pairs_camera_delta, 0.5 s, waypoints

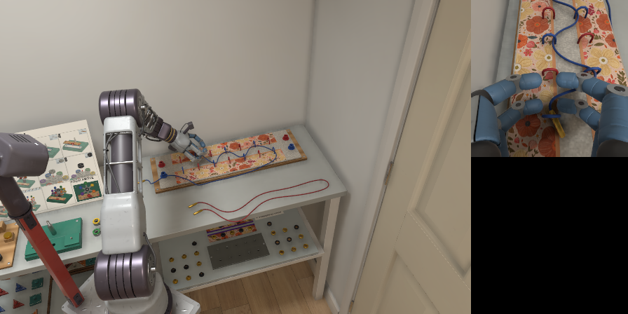R -130 -20 1602, 72 39 57, 25 62 -74, 15, tips 18 -16 131, 18 15 131, -18 17 131, -18 -17 130. Camera 1082, -5 -75 -66

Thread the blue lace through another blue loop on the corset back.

position x=-24 y=-5 z=-14 grip=+1 thumb thumb_x=+0 thumb_y=+0 thumb_z=+0 index index_x=+0 index_y=+0 index_z=+0 middle middle_x=+0 middle_y=-1 middle_z=+0 ring ring_x=+0 ring_y=+1 ring_z=+0
